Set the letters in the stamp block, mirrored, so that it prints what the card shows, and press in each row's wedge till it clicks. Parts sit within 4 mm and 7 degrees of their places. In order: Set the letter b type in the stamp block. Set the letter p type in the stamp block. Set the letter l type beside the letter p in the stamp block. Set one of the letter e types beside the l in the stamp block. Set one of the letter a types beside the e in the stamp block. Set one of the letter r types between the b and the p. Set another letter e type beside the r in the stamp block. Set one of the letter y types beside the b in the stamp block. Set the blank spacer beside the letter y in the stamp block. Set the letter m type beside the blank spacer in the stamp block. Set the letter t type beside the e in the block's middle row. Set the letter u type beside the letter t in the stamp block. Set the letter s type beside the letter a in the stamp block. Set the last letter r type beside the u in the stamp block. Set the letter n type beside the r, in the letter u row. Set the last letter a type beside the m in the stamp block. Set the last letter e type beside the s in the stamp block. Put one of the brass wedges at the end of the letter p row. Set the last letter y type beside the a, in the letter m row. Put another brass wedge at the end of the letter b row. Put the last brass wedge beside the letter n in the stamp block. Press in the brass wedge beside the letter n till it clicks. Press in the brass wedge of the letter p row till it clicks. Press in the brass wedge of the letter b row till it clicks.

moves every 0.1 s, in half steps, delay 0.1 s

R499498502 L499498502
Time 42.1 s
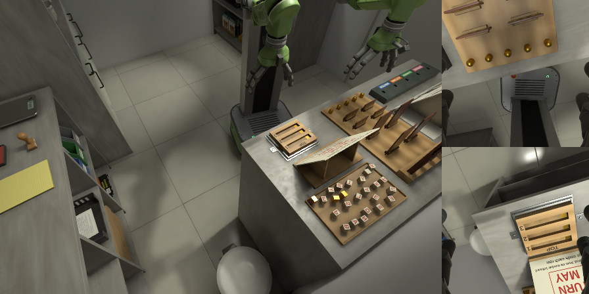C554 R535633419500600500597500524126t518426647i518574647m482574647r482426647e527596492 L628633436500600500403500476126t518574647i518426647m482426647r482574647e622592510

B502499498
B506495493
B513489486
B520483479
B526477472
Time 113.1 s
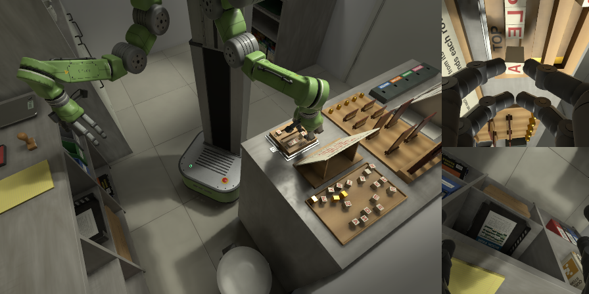C554 R367657388500600500589500455126t518426647i518574647m482574647r482426647e407621448 L570665391526593527450489586014t518514647i518484647m482491645r482509645e510611438

Re499500498 L499518503e500520500
L500512500
L502506499
L502504499497500499500t500496499i500506498m500502499r500498499
L500506504492500497500i500507498m500503499r500497499
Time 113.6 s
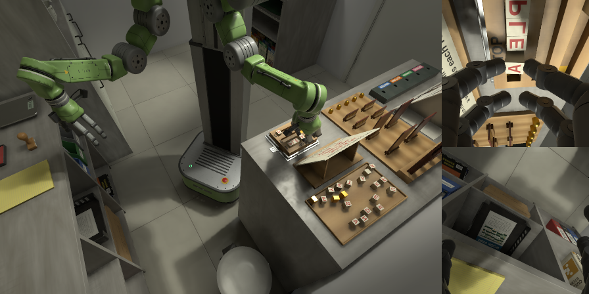C554 R367657388500600500589500455126t518426647i518574647m482574647r482426647e407621448 L570669391526593526450490586015t518514647i518483647m482488646r482512646e510614438

L496508506489500494500
L492512506489500494500
L493510503489500496500i500505498m500499500r500501500
Lt500497499i500504499
L499502503499502498500i500503499m500498501r500502501
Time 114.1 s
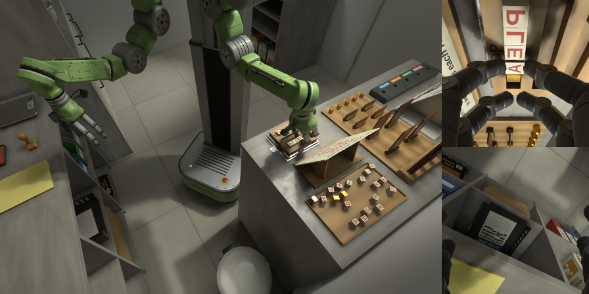C554 R366657388500600500589500455126t518426647i518574647m482574647r482426647e407621448 L569671392530594518450499586014t518514647i518484647m482491645r482509645e506615443

Lm500498501r500502501
L501500502500500500500t500498499
Lt500499500i500502500
Lt500501500i500501500m500501499r500499499
Li500499500m500500499r500500499
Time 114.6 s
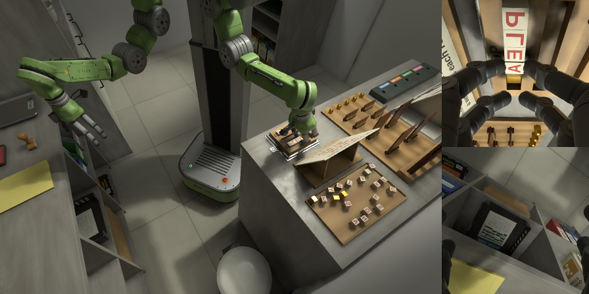C554 R367657388500600500589500455126t518426647i518574647m482574647r482426647e407621448 L569672392530594518450500587015t518514647i518483647m482489646r482512646e506615444

Lt500502500i500498500m500499500r500501500
Lt500502500i500498500m500497500r500503500
Lt500503500i500497500m500496500r500504500
Lt500503500i500498500m500495501r500505501
Li500500499m500495501r500505501
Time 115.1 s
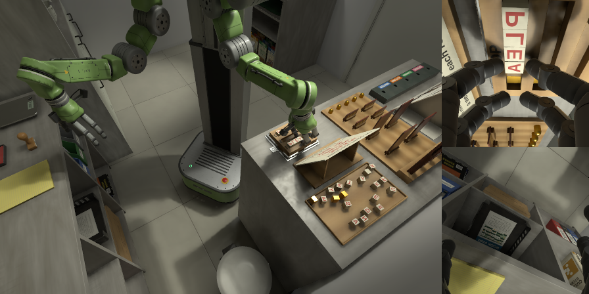C554 R366657388500600500589500455126t518426647i518574647m482574647r482426647e407621448 L569672392530594518450500587021t518517647i518481647m482487645r482513645e506615444

Lm500496501
hold
L500492500i500499500m500497500r500503500
L500480500
L508460499500498500500m500498500
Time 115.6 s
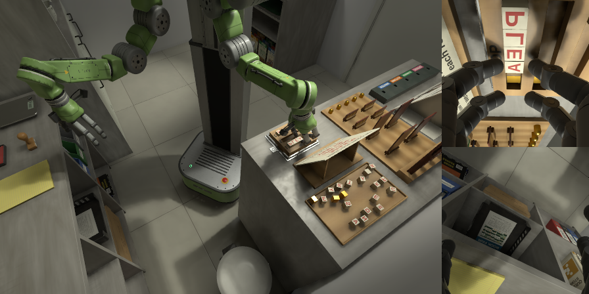C554 R366657388500600500589500455126t518426647i518574647m482574647r482426647e407621448 L569671392530594518450500587023t518519647i518481646m482482646r482518646e506615444

L520436495504496500500
L538422487510492498500
L559418475515488493500
L572420465518486487500
L575422457521484479500
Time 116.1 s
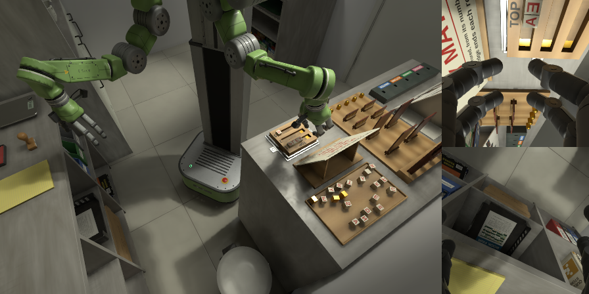C554 R366657388500600500589500455126t518426647i518574647m482574647r482426647e407621448 L577654389531592525445496584024t518519647i518480646m482480646r482520646e513610434

L573428447521482473500
L569434438517482470500
L562450428512482477500
L552468417508480488500
Re500498500 L541492411501478502500e562456395
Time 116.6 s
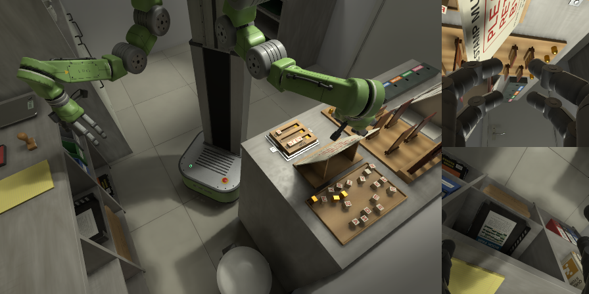C554 R367657388500600500589500455126t518426647i518574647m482574647r482426647e407621448 L596636373543577547431495572024t518519647i518480646m482480646r482520646e529602408

L527518409494476511500e563450401
L513546413490474516500e560454409
L500572423488474517500
L487590438486474513500
L474602457485476505500
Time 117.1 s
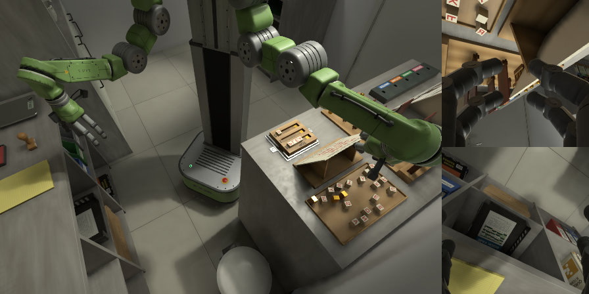C554 R367657388500600500589500455126t518426647i518574647m482574647r482426647e407620448 L602643350523581553416489553024t518519647i518480646m482480646r482520646e546589382

L462604480484478498500
L456594500481482493500
L459574512481486491500
L471550513486492493500
L484526509492496497500
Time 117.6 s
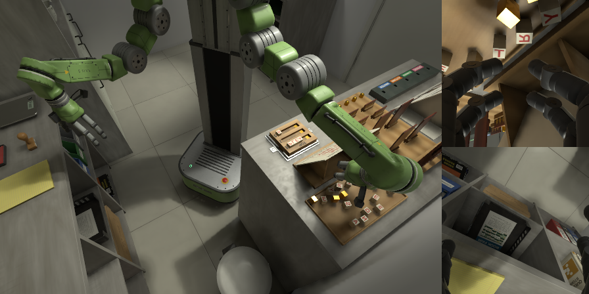C554 R367657388500600500589500455126t518426647i518574647m482574647r482426647e407620448 L593667344515588545407497537024t518519647i518480646m482480646r482520646e545598381

hold
hold
hold
Le495522504
Le495522504
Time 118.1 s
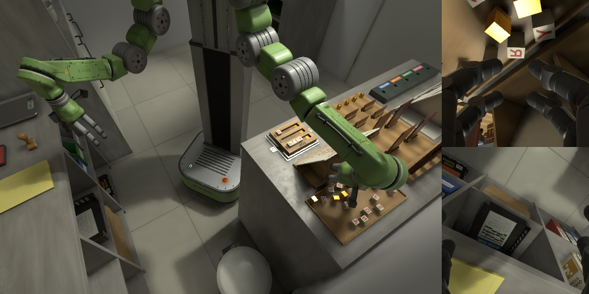C554 R367657388500600500589500455126t518426647i518574647m482574647r482426647e407620448 L591671345516589543407500536024t518519647i518480646m482480646r482520646e543601384

hold
hold
hold
L500508504i500501500m500501500r500499500
L500518504
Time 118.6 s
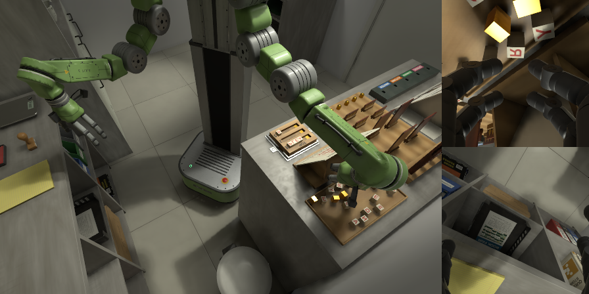C554 R367657388500600500589500455126t518426647i518574647m482574647r482426647e407620448 L591671345516589543407500536024t518519647i518480646m482480646r482520646e543603384

L500518504499500498500
L499514503
L499510503
L499504503t500496499i500502500m500501500r500498500
Lt500495499i500504500m500504500r500496500
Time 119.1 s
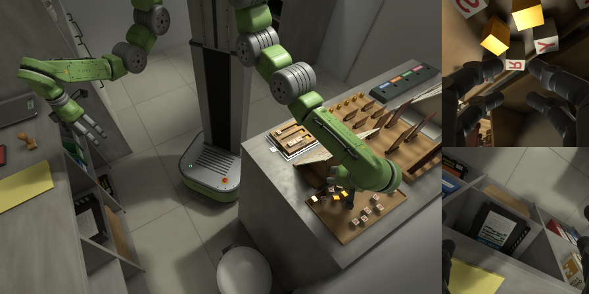C554 R367657388500600500589500455126t518426647i518574647m482574647r482426647e407620448 L591676345516589543407500536023t518519647i518481646m482481646r482519646e543605384

Li500504501m500504501
Li500504500r500496500
Lt500497499i500504498m500503499r500497499
Lt500491497i500513494m500511495r500488496
Lt500485493i500521490m500519490r500481491
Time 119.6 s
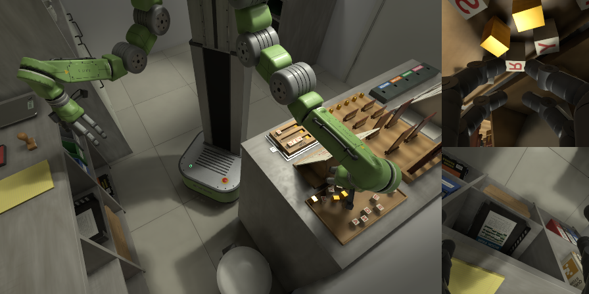C554 R367657388500600500589500455126t518426647i518574647m482574647r482426647e407620448 L591676345516589542407500536016t518515646i518484647m482485647r482515646e543605384

Lt500483493i500523490m500519491r500481491
L499496503t500483493i500523490
L499484503
L501470502t500484493m500512495
L506448495503502503500t500486494i500521491m500509496r500490496
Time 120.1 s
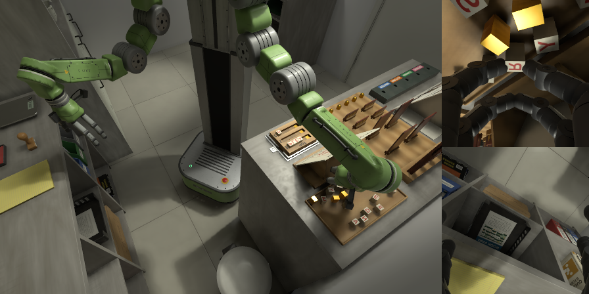C554 R367657388500600500589500455126t518426647i518574647m482574647r482426647e407620448 L592674345517589542407500536012t518513646i518485646m482494642r482505642e543605384

L516428491508506507500t500488495i500518493m500507497r500493497e521456473
L526412490511514515500t500489496i500516494m500505498r500495498e530450469
L533404500512524521500t500491496i500514495m500503499r500496499e532450474
L534402522508534523500t500492497i500513496m500502500r500498500e521462504
Re499500498 L532402547502540523500t500493497i500511496m500501500r500499500e509468533
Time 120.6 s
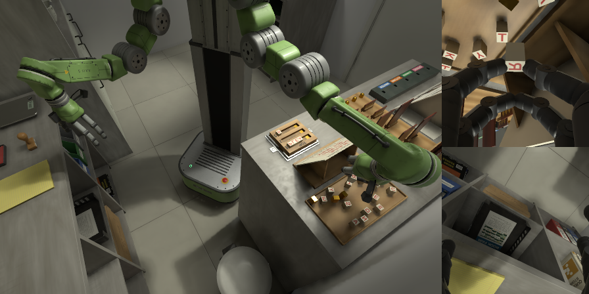C554 R367657388500600500589500455126t518426647i518574647m482574647r482426647e407620448 L597655343512587547412488546013t518514646i518485646m482494643r482506643e548594379

L528408566495548524500t500494498i500509497m500499501r500501500
L527420575491556524500t500495499i500507498m500497501r500502501
L532440580491564524500t500496499i500506498m500496501r500503501
L536460580489570525500t500497498i500505498m500496501r500504501
L537480573491572528500t500497498i500504498m500496501r500504501
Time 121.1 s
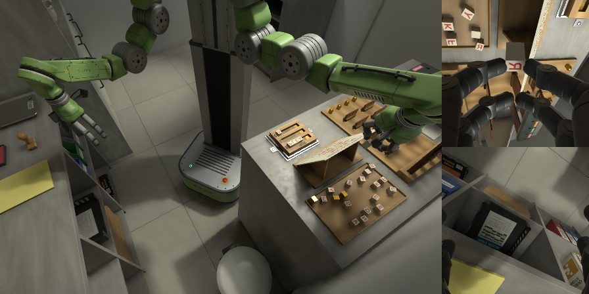C554 R367657388500600500589500455126t518426647i518574647m482574647r482426647e407620448 L606633359514592536448476582014t518514647i518484647m482491644r482508644e548591394

L536494565492574530500i500503499m500497501r500504501
L530506557489576529500t500494498i500507497m500502499r500498499
L521512552484576527500t500490497i500514495m500509497r500491497
L506516548480574524500t500485494i500522491m500516493r500483493
L493520543476574524500t500485493i500523490m500515493r500485493
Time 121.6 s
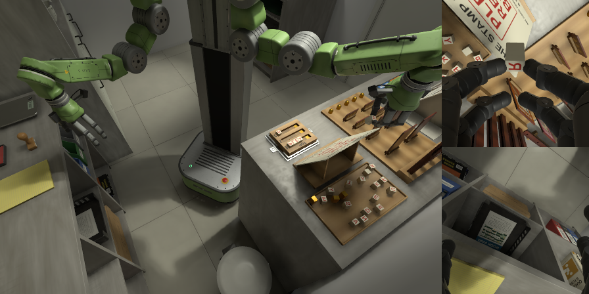C554 R367657388500600500589500455126t518426647i518574647m482574647r482426647e407620448 L614632375507599516520483597014t518514646i518484646m482490644r482509644e550596407

L479526536471574519500t500488494i500518492m500507496r500493496
L466534531465574516500t500491496i500513495m500503499r500498499
L450542525465572516500t500494497i500510496m500499500r500501500
L438548519468574517500t500494498i500509497
L426552511468574517500i500510497
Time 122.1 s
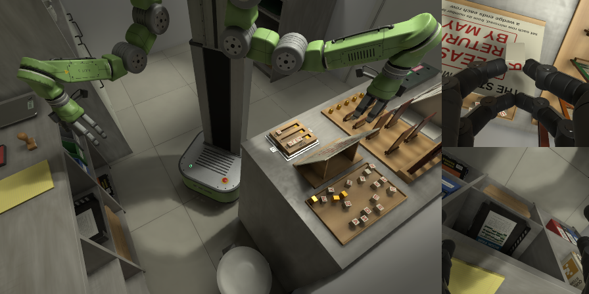C554 R367657388500600500589500455126t518426647i518574647m482574647r482426647e407620448 L607640383491599488578515561013t518514646i518485646m482493643r482506643e546604419

L417554507467574515500t500490496i500513495m500504498r500496498
L409554504467576509500i500514495m500505498r500495498
L405552503467576504500i500513495m500504499r500496499
L400544508466574498500m500503499r500497499
L399536510465572490500
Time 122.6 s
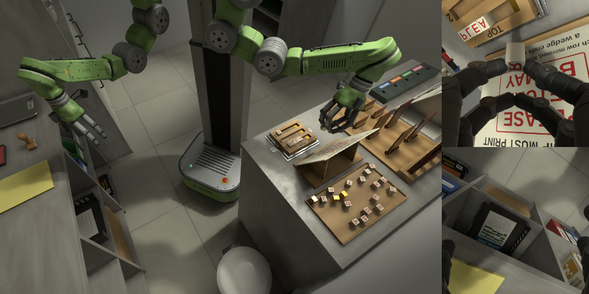C554 R367657388500600500589500455126t518426647i518574647m482574647r482426647e407620448 L583655384467591474594531488013t518514646i518485646m482493643r482506643e532611426

L400526517464572483500t500492497i500512496m500502499r500498499
L402518520466570478500i500511496m500501499r500499499
L413514522471564476500t500493498m500501500
L428514521476556476500i500510497m500501500r500499500
L450514516483542481500t500493497i500511496
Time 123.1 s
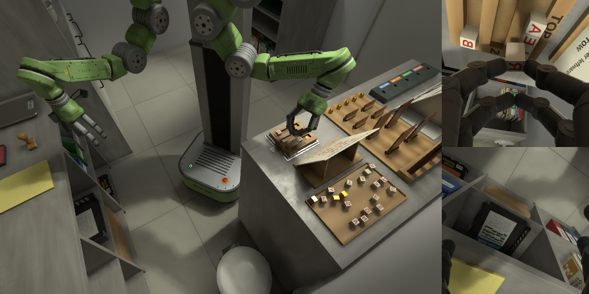C554 R366657388500600500589500455126t518426647i518574647m482574647r482426647e407620448 L556662388464588470568503427013t518514646i518485646m482493643r482507643e509619434

L471510509489526490500t500493497i500509497m500501500r500500501
L489506505t500495498i500507498m500498501r500502501
L499502503500504500500t500496499i500506498m500497501r500503501
Lt500497499i500505498m500496501r500504501
Li500504499m500496501r500504501
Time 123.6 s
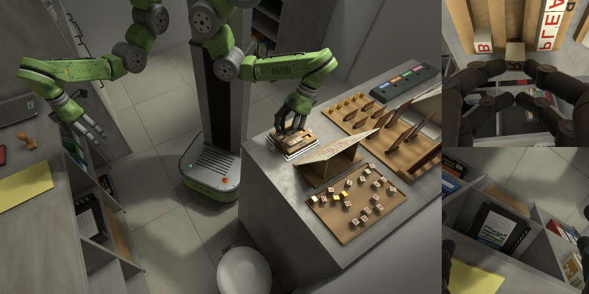C554 R366657388500600500589500455126t518426647i518574647m482574647r482426647e407620448 L549664390466589470550490414014t518514647i518484647m482491644r482508644e500623438

L501502502498500501500t500497499m500496501
L501510502t500495498i500506498m500501500r500499500
L503520501t500494497i500510496m500504498r500496498
L503520501t500493497i500511496m500506498r500494498
L503514501r500496498e496504502
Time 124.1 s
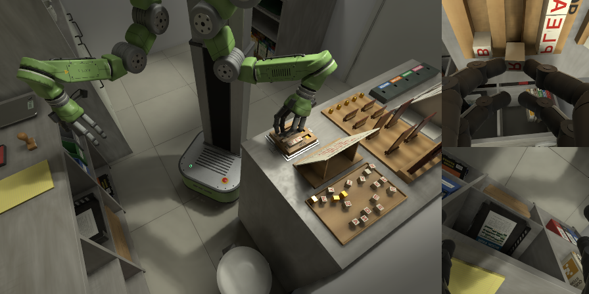C554 R366657388500600500589500455126t518426647i518574647m482574647r482426647e407620448 L549666390465589469550490414014t518514646i518484647m482489645r482510645e501625438

L500508504t500491497i500514495m500506498r500495498e495500502
L498506505t500491496e496500502
L501506502505500502500t500491497i500513495m500503499e506496499
L503506497511500504500t500492497i500511496m500501500r500498500
L501510493511500506500t500493497i500510496m500499500r500499500
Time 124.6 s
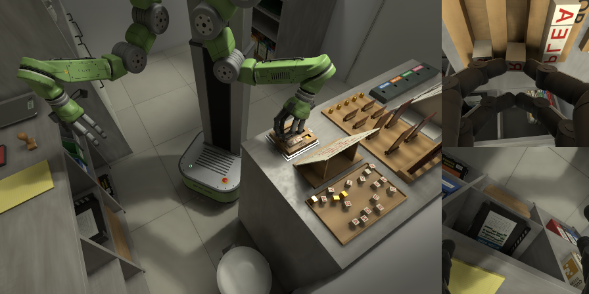C554 R366657388500600500589500455126t518426647i518574647m482574647r482426647e407620448 L549669390465589471550491414013t518514646i518485646m482494643r482507643e501625438

L499512494510500507500t500494498i500509497m500499500r500501500
L498508496506500504500t500495498i500507497m500498500r500502500
Li500507498m500498501
hold
Lt500492497i500510497m500503499r500497499
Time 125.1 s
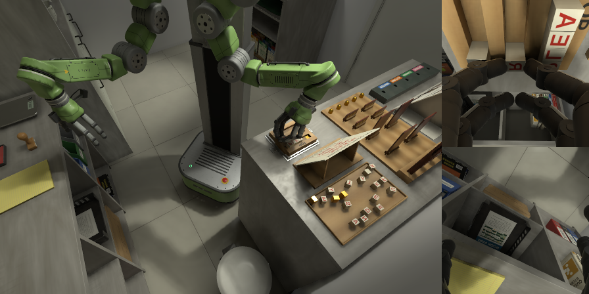C554 R367657388500600500589500455126t518426647i518574647m482574647r482426647e407620448 L548671389461589477550500413014t518514647i518485646m482491644r482508644e504624437

Lt500493497i500509497
L501500502t500498499i500503499m500501499r500499499
Lt500501500i500499500m500498501r500502501
Lt500501500i500498500m500497501r500503501
Lt500502500i500497500m500496501r500504501
